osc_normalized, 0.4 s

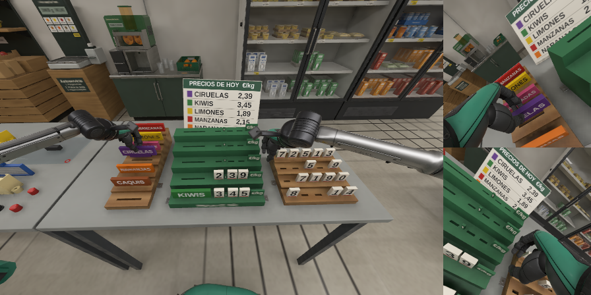R 519 -110 163, 6 2 -100, 99 10 6, 22, tips 15 28 125, 24 66 126, 6 65 126, -10 40 66, -22 40 59. L 536 403 137, 7 1 -100, -99 -14 -7, 7, tips 15 -36 124, 24 -57 126, 7 -58 125, -10 -40 58, -21 -40 53. Base. Head 6 38. Camera 116 10 544, 74 8 -67, 11 -99 -1

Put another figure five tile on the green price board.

[0.157, -0.570, -0.086, 0.003, -0.016, 0.001, 0.54, 0.000, 0.000, 0.000, 0.000, 0.000, 0.000, 0.000, 0.000, 0.000, 0.000, 0.000, 0.000, 0.000, 0.000, 0.000, -0.129, -0.406, 0.260, -0.015, -0.002, -0.015, 1.00, 0.000, 0.000, 0.000, 0.000, 0.000, 0.000, 0.000, 0.000, 0.000, -0.002, -0.011, -0.014, -0.003, -0.006, -0.011, 0.000, 0.000, 0.000, 0.000, 0.000]
